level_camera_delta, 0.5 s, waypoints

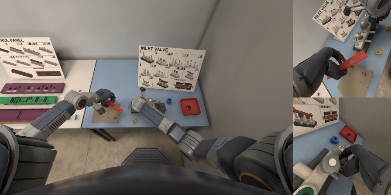R 74 778 316, -2 100 9, 99 0 15, 26, tips 15 25 124, 24 67 125, 6 66 126, -10 40 66, -22 39 60. L -216 675 321, 0 100 0, -56 0 -83, 22, tips 14 -26 124, 24 -63 125, 6 -63 125, -10 -43 56, -22 -42 51. Base. Head 0 62. Camera 817, 0 88 47, 100 0 0

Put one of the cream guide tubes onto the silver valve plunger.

R500491498500500500482t501514497i499495499m500495498r500500497l501500498 L500499500500500500485t502476492i498511496m499512495r500501500l500500500 B500500500 E499500
